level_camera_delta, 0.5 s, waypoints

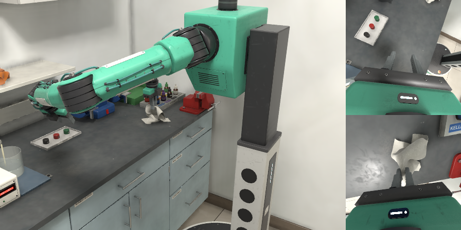R -98 733 1827, 5 100 8, 53 -10 84, 11. L -435 615 1377, 19 77 61, 96 0 -30, 45. Base. Camera 832, 0 39 92, 100 -1 0

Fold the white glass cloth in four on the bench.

R483524472504500497495 L500500500 B500500500
